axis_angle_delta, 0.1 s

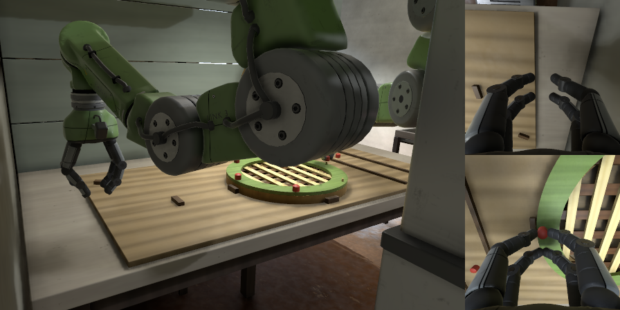R 537 -417 73, 0 0 -100, 0 100 0, 13, tips 18 -14 147, 18 15 146, -18 6 145, -18 -6 145. L 446 292 113, 0 0 -100, 0 100 0, 24, tips 19 20 146, 18 -20 147, -18 -20 146, -18 20 147. Base. Camera -240 411 350, 82 -51 -25, -52 -85 3

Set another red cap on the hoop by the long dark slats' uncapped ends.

right position: 0.0 0.0 -0.4; rotation: -0.69 -0.66 -0.29 0.1; gripper: 0.0; thumb: 0.0 1.0 -0.4; index: 0.0 -1.4 -0.6; middle: 0.0 -1.1 -0.5; ring: 0.0 1.1 -0.5
left position: 0.0 0.0 0.0; rotation: 0.29 0.96 -0.04 0.1; gripper: 2.4; thumb: 0.0 0.1 0.0; index: 0.0 -0.1 0.0; middle: 0.0 0.1 0.0; ring: 0.0 0.0 0.0
base: 0.0 0.0 0.0
